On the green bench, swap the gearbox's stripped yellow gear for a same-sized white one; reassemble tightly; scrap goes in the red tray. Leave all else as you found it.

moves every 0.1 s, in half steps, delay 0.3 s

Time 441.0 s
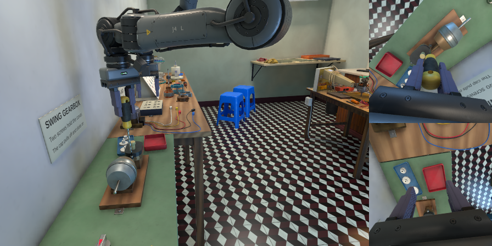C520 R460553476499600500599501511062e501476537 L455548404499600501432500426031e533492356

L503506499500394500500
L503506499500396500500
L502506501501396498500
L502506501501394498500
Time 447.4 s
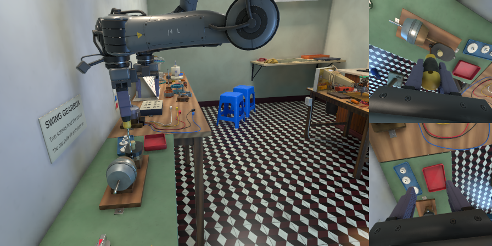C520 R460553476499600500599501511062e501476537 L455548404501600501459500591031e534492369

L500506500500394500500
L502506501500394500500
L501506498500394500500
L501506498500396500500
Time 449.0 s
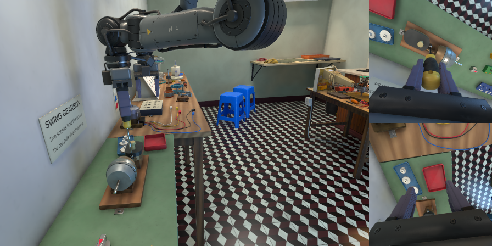C520 R460553476499600500599501511062e501476537 L455548404499600500534500406031e527492352

L502506501500396500500
L503506499500396500500
L503506499500394500500
L503506499500394500500
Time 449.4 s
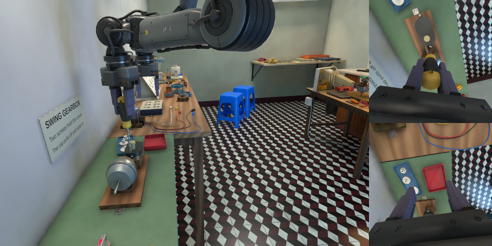C520 R460553476499600500599501511062e501476537 L455548404500600499594500467031e521492350

L502506501500394500500e485500503
L502506501500394500500e499502506
L502506501500402500500e508502507
L502506501500438500500
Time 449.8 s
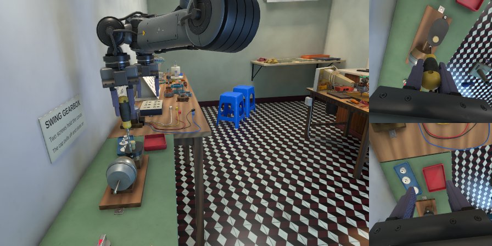C520 R460553476499600500599501511062e501476537 L455548404501600499590499543031e515492350

hold
hold
hold
L503492499500498500500
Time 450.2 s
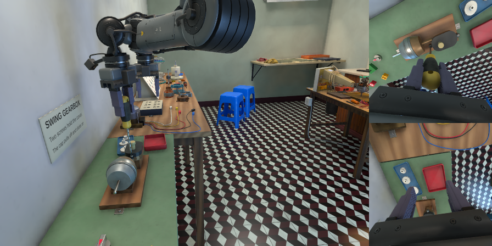C520 R460553476499600500599501511062e501476537 L455548404502600500546499589031e514492350

L503480499
L502478501
L496486502500500500500
L486488513500506500500
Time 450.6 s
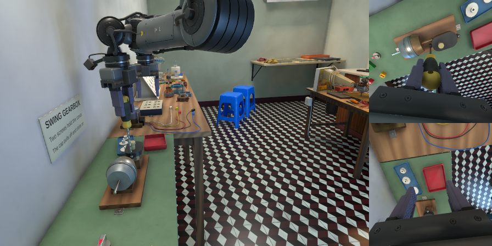C520 R460553476499600500599501511062e501476537 L455548404502600500545499589031e514492349

L475488520500514500500
L468492535500520500500
L469498549500526500500
L486500564502530501500
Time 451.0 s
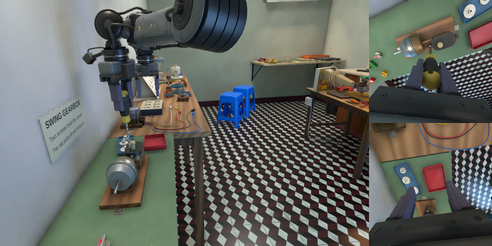C520 R461553476499600500599501511062e501476537 L454543405502600500546500589031e509491347

L504500569502530501500
L519498567500528500500
L522496561500526500500
L520498546502520501500
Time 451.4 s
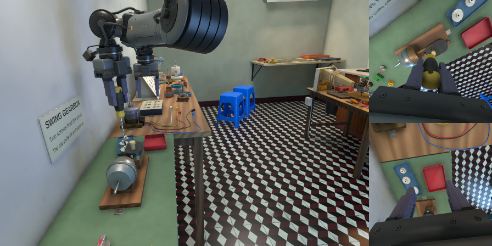C520 R460553476499600500599501511062e501476537 L449542415502600500562499579031e504492356

L515500530502512501500
L509500512501506498500
hold
L500500500500500500500
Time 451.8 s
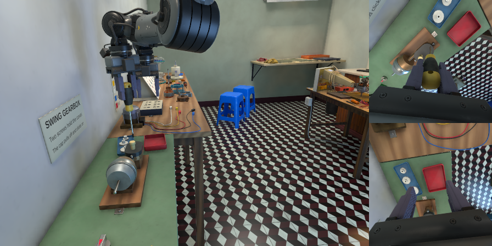C520 R460553476499600500599501511062e501476537 L453542428501600499576500565031e503492362

hold
L500502500500502500500
L500516500500510500500
L499530502499526502500
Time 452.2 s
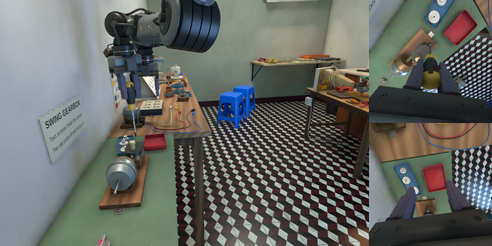C520 R460553476499600500599501511062e501476537 L454542430501600500578499563031e503492363

L499524502499556502500
L500508500500586500500
L498500499500598500500
L500500500500600500500
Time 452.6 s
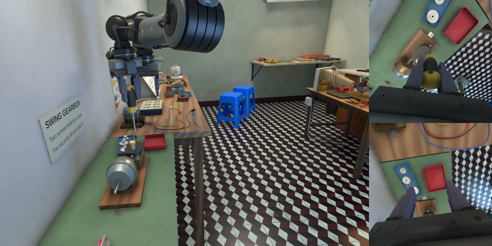C520 R460553476499600500599501511062e501476537 L454546430501600499583500555031e506493365

L500500500500598500500
L501500498501598498500
L498500499501600498500
L500500500502600501500
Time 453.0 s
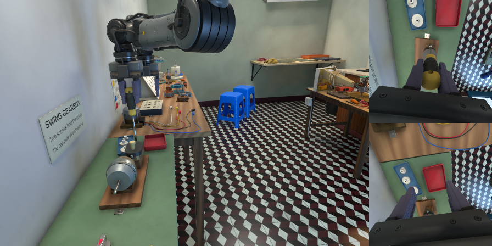C520 R460553476499600500599501511062e501476537 L454547430500600498599500488031e510493364

L500500500502600501500
L500502500500600500500
L499500502500600500500
L499500502500598500500
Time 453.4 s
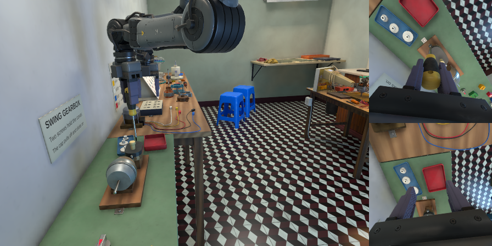C520 R460553476499600500599501511062e501476537 L453547430499600499563500423031e515494364

L500500500500598500500
L500500500500600500500
L500500500500600500500
L500502500500600500500
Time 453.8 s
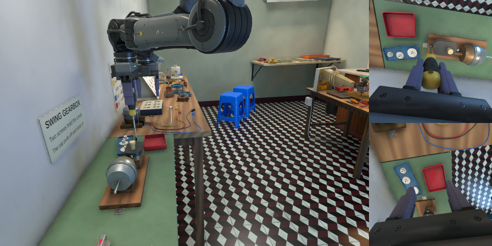C520 R460553476499600500599501511062e501476537 L453547430499600500492500400031e518494365

L500500500500600500500
L500500500500600500500
L500500500500598500500
L500500500500592500500
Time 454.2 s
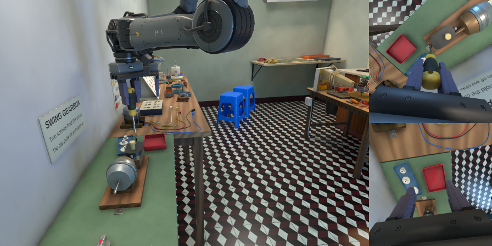C520 R460553476499600500599501511062e501476537 L453547430499600501432500427031e520494368

L500506500500558500500
L502510501
L500510500
L500508500500492500500
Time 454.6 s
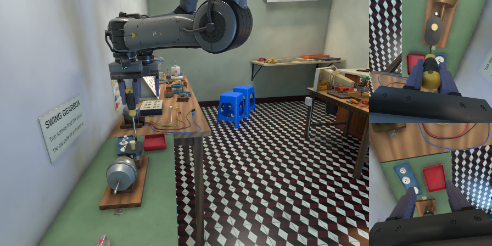C520 R460553476499600500599501511062e501476537 L453547430500600501400500502031e520494372

L500506500500456500500
L500506500500416500500
L501506498500398500500
L501506498500394500500
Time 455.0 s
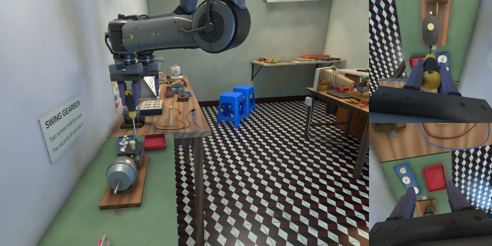C520 R460553476499600500599501511062e501476537 L453548430500600501400500509031e519494372

L503506499500392500500
L501506498500392500500
L501506498500394500500
L503506499500394500500
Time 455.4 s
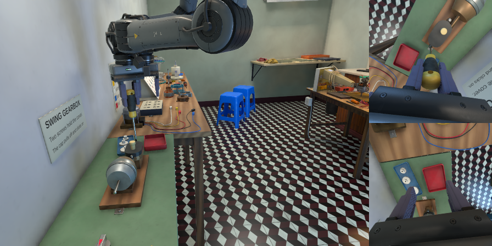C520 R460553476499600500599501511062e501476537 L453548430499600501418500443031e519494368

L503506499500394500500
L501506498500394500500
L503506499500394500500
L503506499502394501500
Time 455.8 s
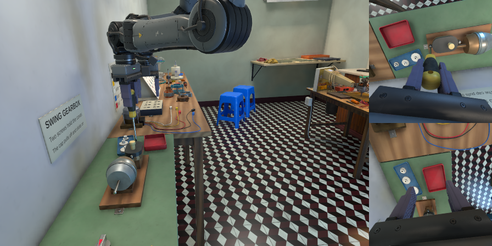C520 R460553476499600500599501511062e501476537 L453548430499600500483499401031e517494365

L503506499502394501500
L503506499500394500500
L500506500501392498500
L503506499502392501500
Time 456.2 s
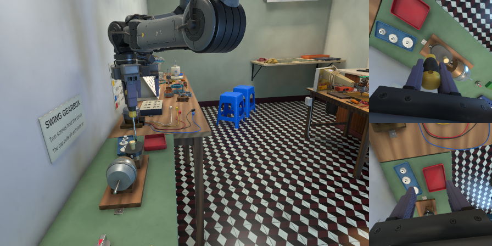C520 R460553476499600500599501511062e501476537 L453548430499600499558499419031e514494364

L503506499502394501500
L502506501502394501500
L502506501500394500500e491498511
L500506500500394500500
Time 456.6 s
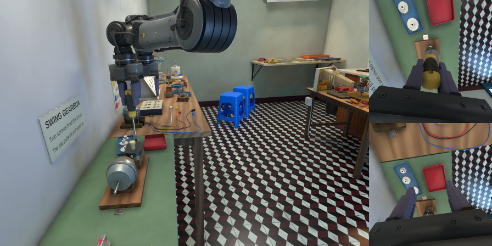C520 R460553476499600500599501511062e501476537 L453548430500600499599500485031e510493365

L502506501502392501500
L503506499502400501500
L502506501502438501500
L502506501500478500500
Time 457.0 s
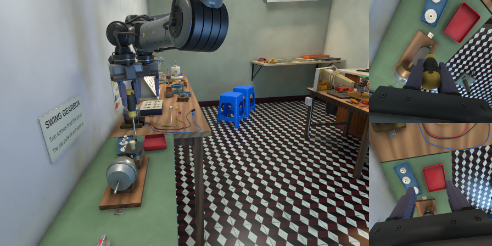C520 R460553476499600500599501511062e501476537 L453548430501600499586499551031e506493367

hold
hold
L503496499
L503488499502506501500e499500486
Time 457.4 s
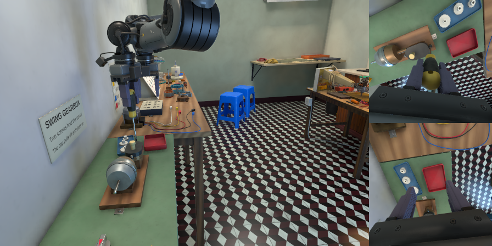C520 R460553476499600500599501511062e501476537 L453548430502600499545500589031e503492369

L500488500500542500500e509502484
L500494500500582500500
L500500500500600500500
L500500500500602500500
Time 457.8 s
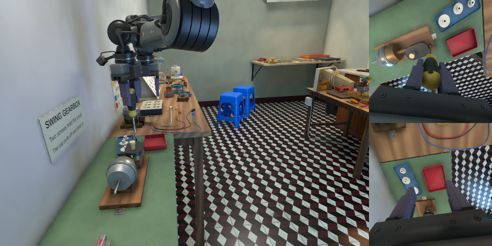C520 R460553476499600500599501511062e501476537 L454547430501600500547499588031e503492367

L500500500502602501500
L500500500502602501500
L500500500500602500500
L500500500500604500500
